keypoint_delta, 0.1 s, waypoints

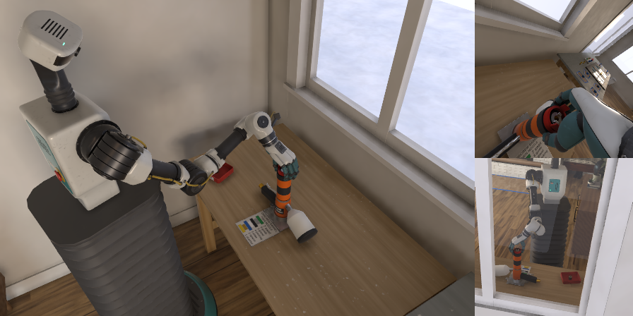R 127 954 989, 0 100 0, 82 0 -58, 49, tips 14 15 124, 22 79 126, 4 79 126, -12 72 122, -28 74 109. Base. Camera 1213, -3 66 75, 100 5 0

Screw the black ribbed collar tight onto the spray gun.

R501500500544501513459500486t507540487i499476495m501484496r500500500l500500500 B500500500
